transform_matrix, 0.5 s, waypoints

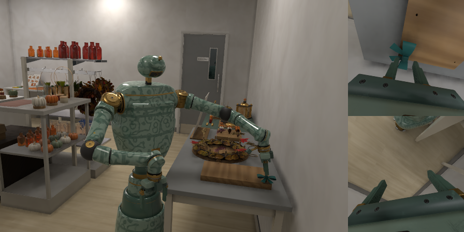R 434 -194 29, 0 0 -100, 0 100 0, 110. L 607 437 97, 16 14 -98, -65 76 0, 36. Base. Camera 1323 -789 683, -77 60 -22, 61 79 4
right matrix: -1.000 -0.001 0.001 0.434 -0.001 1.000 -0.001 -0.194 -0.001 -0.001 -1.000 0.029; gripper: 0.110
left matrix: -0.741 -0.653 0.160 0.607 -0.637 0.758 0.142 0.437 -0.214 0.004 -0.977 0.097; gripper: 0.036
base: 0.000 0.000 0.000

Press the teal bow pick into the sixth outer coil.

right matrix: -1.000 -0.001 0.002 0.433 -0.001 1.000 -0.001 -0.194 -0.002 -0.001 -1.000 0.029
left matrix: -0.741 -0.653 0.159 0.611 -0.637 0.757 0.142 0.437 -0.214 0.004 -0.977 0.079
base: 0.000 0.000 0.001
